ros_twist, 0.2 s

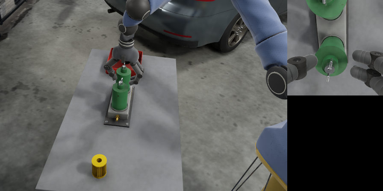R 565 -636 199, 0 -1 -100, -84 54 -1, 56, tips 0 -41 167, 15 37 166, -15 37 166. Base. Camera 926 240 928, -36 -67 -65, -91 39 10

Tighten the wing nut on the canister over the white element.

twist: {linear: {x: 0.063, y: 0.034, z: -0.036}, angular: {x: 0.01, y: 0.00, z: -0.43}}
gripper: {position: 0.038}
thumb: {thumb_x: 0.000, thumb_y: 0.025, thumb_z: -0.012}
index: {index_x: 0.000, index_y: -0.041, index_z: -0.007}
middle: {middle_x: 0.000, middle_y: -0.039, middle_z: -0.007}
cmd_vel: {linear: {x: 0.000, y: 0.000}, angular: {z: 0.00}}
